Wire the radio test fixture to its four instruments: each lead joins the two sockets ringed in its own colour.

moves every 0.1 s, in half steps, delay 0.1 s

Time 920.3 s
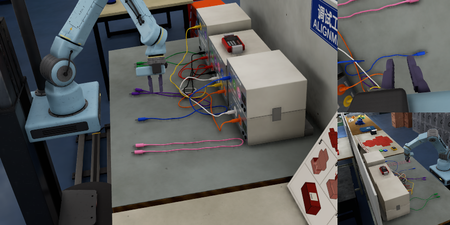C531 R470695605493591460401500517025e434609684

R457534508500590500500
R456536510500592500500
R460538511500592502500
R464540509502588502500
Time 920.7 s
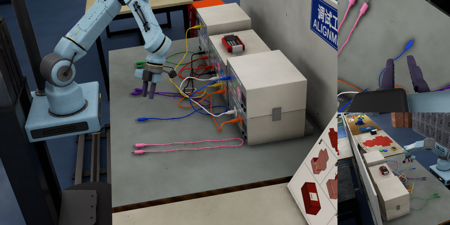C531 R460703607469591473435501576025e445624687

R470540510502582500500
R475540509500570500500
R481538506500544500500
R486534502502524500500
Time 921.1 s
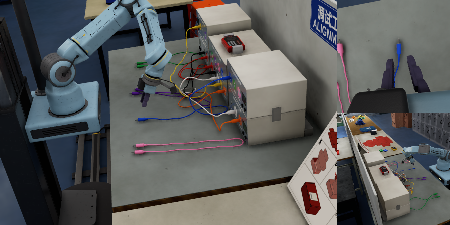C531 R454712609460591494487501599025e453633683

R492520501
hold
hold
hold
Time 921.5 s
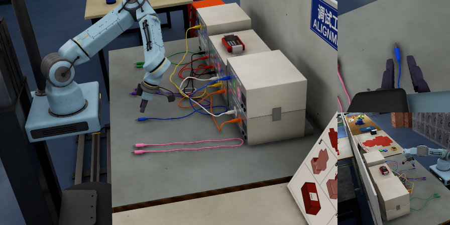C531 R452715609459591497494500600025e455635682

R498522500500500500500
R494542497
R494546497
R496538501500502500500
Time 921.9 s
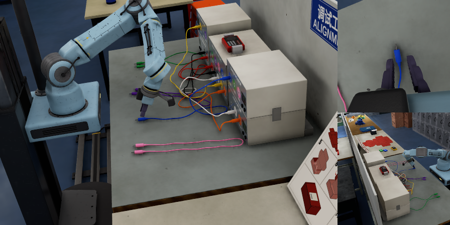C531 R451722609459591497494500600025e457640682

R498528502
R500520502
hold
R500506502500500500476
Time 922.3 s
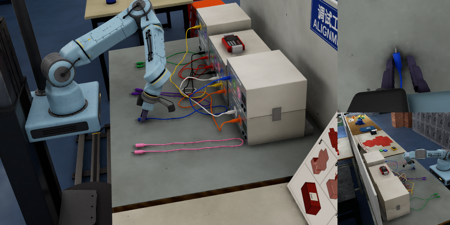C531 R451726609459591498494500600025e459643682

hold
hold
hold
hold
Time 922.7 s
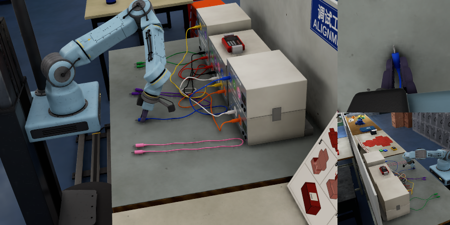C531 R451726609459591497494500600012e459643682

hold
hold
hold
R502486502500498500500
R502466502500490500500
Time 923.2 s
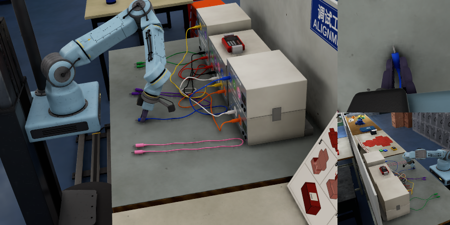C531 R451726609459591497494500600011e458642682

R504448501500468498500
R510444503500442498500
R515446506500426500500e448446541
R521450509500416500500
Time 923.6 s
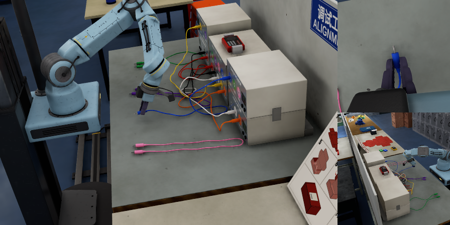C531 R453715610463592485463500593011e449631689

R528456514500412500500
R532458520498412500500
R539462523498412500500
R543466526500410500500
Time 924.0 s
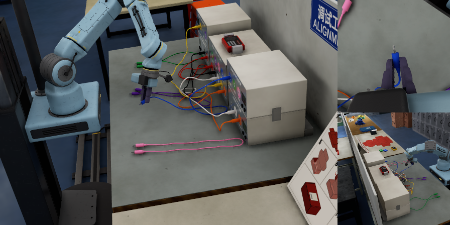C531 R459705613479591465414500551011e435616694

R545472526500410500500
R549476529500412498500
R550480531500412498500
R551482529500414498500
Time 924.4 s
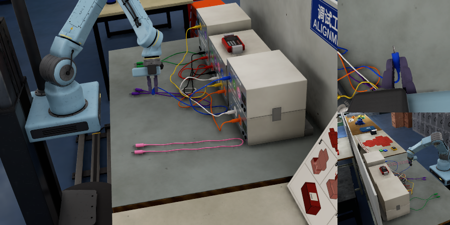C531 R470699620506591460401500485011e422601687

R553484529500414500500
R555486530500414500500
R553488529502418498500
R547490526502424498500
